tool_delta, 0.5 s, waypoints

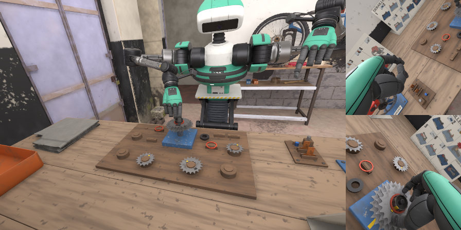R -4 304 598, 2 100 -2, 4 -2 -100, 32, tips 15 14 124, 15 79 125, 7 44 73, -10 42 63, -22 40 56. L 440 140 554, -1 100 1, 67 0 74, 0, tips 33 -78 94, 29 -110 122, 6 -40 64, -10 -38 59, -22 -37 54. Base. Camera 421, -4 43 90, 100 10 0

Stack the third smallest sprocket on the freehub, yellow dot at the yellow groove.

R502509482500500499526t499481500i500519500m500499501r500499502l500500502 Lt500500500i500499500m500501500r500500501l500500500 B500500500
